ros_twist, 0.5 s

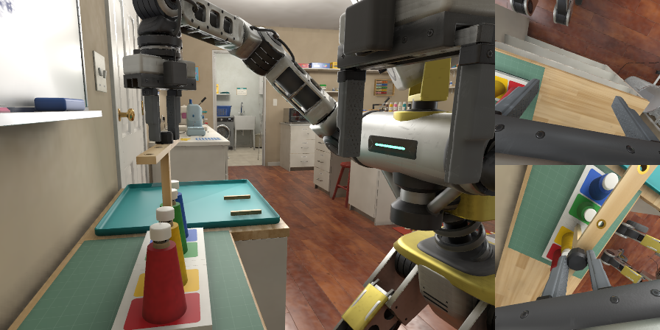R 506 -88 263, 0 0 -100, -82 -57 0, 28. L 340 253 269, 0 0 -100, 0 100 0, 110. Base. Camera 535 459 304, -30 -94 -18, -95 31 0

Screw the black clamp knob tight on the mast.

right_twist: {linear: {x: 0.000, y: 0.000, z: 0.000}, angular: {x: 0.02, y: -0.02, z: -0.24}}
right_gripper: {position: 0.000}
left_twist: {linear: {x: 0.000, y: 0.000, z: 0.000}, angular: {x: 0.00, y: 0.00, z: 0.00}}
left_gripper: {position: 0.110}
cmd_vel: {linear: {x: 0.000, y: 0.000}, angular: {z: 0.000}}
